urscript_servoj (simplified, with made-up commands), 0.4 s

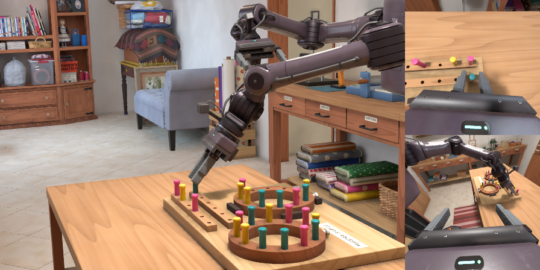R joints 79 54 -67 96 -63 50 -129, 459 -78 1149, -20 89 -40, 98 19 -5, 110. L joints 84 46 -101 74 -43 -21 -59, 686 308 918, 61 9 -79, 14 -99 0, 28. Torso joints 736. Camera 732 1787 1303, -4 -98 -19, -100 5 -3
right: servoj([1.3744, 0.9472, -1.1635, 1.6671, -1.0931, 0.8796, -2.2481])
right: rq_move(0)
left: servoj([1.4708, 0.7978, -1.7641, 1.2982, -0.7519, -0.3723, -1.0293])
left: rq_move(189)
set_torso([0.736])

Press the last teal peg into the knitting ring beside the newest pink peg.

left: servoj([1.4611, 0.7954, -1.7669, 1.2932, -0.7402, -0.3713, -1.0324])
